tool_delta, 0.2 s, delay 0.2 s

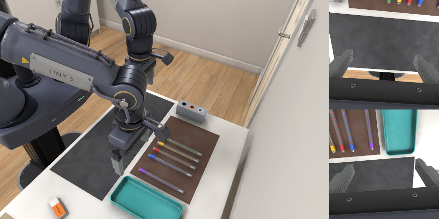R -52 498 338, 0 100 0, -46 0 -89, 110. L -49 468 562, 0 100 0, -47 0 -88, 110. Camera 651, 5 70 71, 100 -6 0

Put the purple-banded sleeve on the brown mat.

done
